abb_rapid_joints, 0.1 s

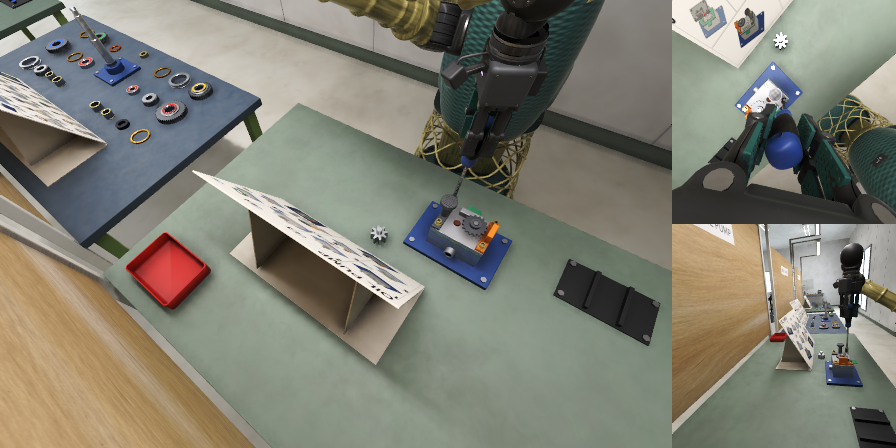R joints 127 28 84 95 -57 -99 -39, 663 -8 278, 0 0 -100, -96 -28 0, 31. Torso joints 407. Base. Camera 1113 -21 674, -44 -29 -85, -43 90 -8
MoveAbsJ [126.7,27.8,84.0,94.5,-57.0,-98.8,-38.8], vmax, fine, tool0;
g_MoveTo 30.9;
Set_torso [407.3];
Set_base [0.0,0.0,0.0];

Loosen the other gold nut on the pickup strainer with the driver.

MoveAbsJ [123.1,28.1,88.9,94.7,-59.6,-101.5,-63.4], vmax, fine, tool0;
g_MoveTo 0.0;
Set_base [0.0,0.1,0.0];
